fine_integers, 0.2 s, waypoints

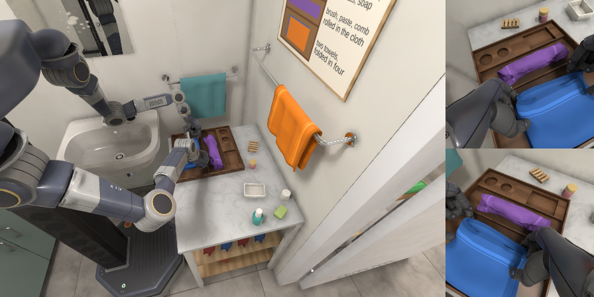R 437 137 41, -38 37 -85, 92 7 -38, 21, tips 15 22 125, 15 73 125, 7 43 73, -10 40 65, -21 39 58. L 439 290 41, -37 -36 -86, -93 6 37, 20, tips 15 -22 124, 15 -72 125, 7 -44 73, -10 -40 65, -22 -40 56. Base. Camera 429 -530 850, 15 66 -74, 97 -23 -1
43651,13665,4075,-18354,-18234,87,2103,1494,2184,12462,1467,7259,12519,656,4315,7287,-998,4029,6536,-2139,3859,5849,43877,28959,4136,18491,-18245,-106,2037,1503,-2217,12449,1505,-7159,12520,659,-4350,7313,-983,-3997,6526,-2170,-3987,5644,0,0,0

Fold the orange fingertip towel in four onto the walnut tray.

43696,13596,4183,-18415,-18299,74,2091,1515,2109,12458,1483,7129,12532,653,4310,7355,-1001,4036,6566,-2111,3867,5866,43883,28958,4109,18565,-18279,-46,1993,1507,-2229,12429,1506,-7097,12521,660,-4338,7471,-981,-3989,6583,-2084,-3992,5880,6,13,6
